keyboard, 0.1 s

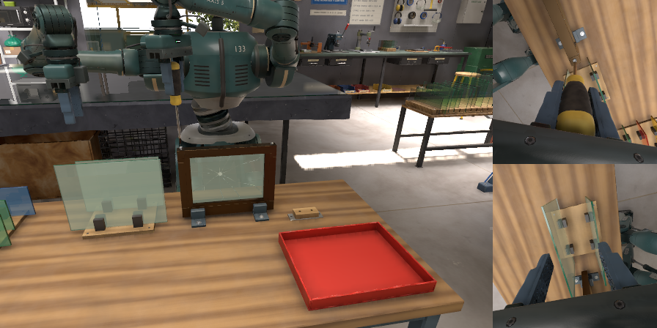R -416 207 743, 0 100 0, -17 0 99, 57. L -173 146 770, 3 100 -1, -44 0 -90, 29. Base. Camera 1279, 0 41 91, 100 -1 0

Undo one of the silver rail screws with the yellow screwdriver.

L> i1 e12 x28
